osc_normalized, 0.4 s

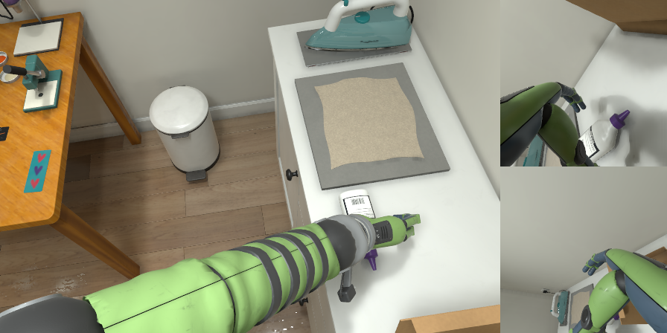R 554 -267 416, 67 72 -16, 65 -68 -34, 118, tips 15 -28 141, 23 110 144, 6 110 144. L 722 -88 84, 35 28 -89, -70 71 -5, 102, tips 15 18 143, 23 -99 144, 6 -100 144. Camera 402 -116 825, 35 35 -87, 61 -79 -8

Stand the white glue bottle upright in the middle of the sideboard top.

[0.000, 0.000, 0.000, 0.000, 0.000, 0.000, -1.00, 0.000, 0.000, 0.000, 0.000, 0.000, 0.000, 0.000, 0.000, 0.000, 0.052, 0.041, -0.150, 0.000, 0.000, 0.000, -0.73, 0.000, 0.000, 0.000, 0.000, 0.000, 0.000, 0.000, 0.000, 0.000]
